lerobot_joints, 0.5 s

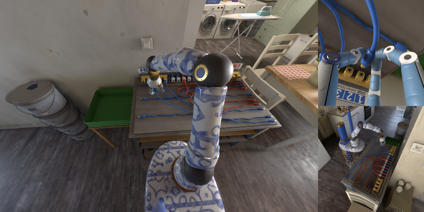R joints 11 29 38 96 -29 50 -52, 566 140 109, 23 0 -97, 0 100 0, 12, tips 0 -17 145, 13 7 142, 3 10 139. Torso joints 496. Base. Head -4 53. Camera 14 146 652, 60 -4 -80, -7 -100 0
{"j1.pos": 10.8, "j2.pos": 28.8, "j3.pos": 37.5, "j4.pos": 96.5, "j5.pos": -28.5, "j6.pos": 50.4, "j7.pos": -52.3, "grip.pos": 8, "thumb_x.pos": 0.0, "thumb_y.pos": -17.1, "thumb_z.pos": 145.1, "index_x.pos": 12.8, "index_y.pos": 7.4, "index_z.pos": 141.6, "middle_x.pos": 3.3, "middle_y.pos": 9.5, "middle_z.pos": 139.0, "t1.pos": 496.1, "forward.pos": 0.0, "left.pos": 0.0, "turn_left.pos": 0.0, "pan.pos": -4.0, "tilt.pos": 53.0}

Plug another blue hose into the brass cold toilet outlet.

{"j1.pos": 5.0, "j2.pos": 46.2, "j3.pos": 32.6, "j4.pos": 75.4, "j5.pos": -33.8, "j6.pos": 53.5, "j7.pos": -55.6, "grip.pos": 29, "thumb_x.pos": 0.0, "thumb_y.pos": 22.8, "thumb_z.pos": 113.1, "index_x.pos": -25.8, "index_y.pos": -14.8, "index_z.pos": 101.7, "middle_x.pos": 30.3, "middle_y.pos": -17.2, "middle_z.pos": 99.3, "t1.pos": 496.1, "forward.pos": 0.1, "left.pos": 0.0, "turn_left.pos": 0.0, "pan.pos": -4.0, "tilt.pos": 53.0}
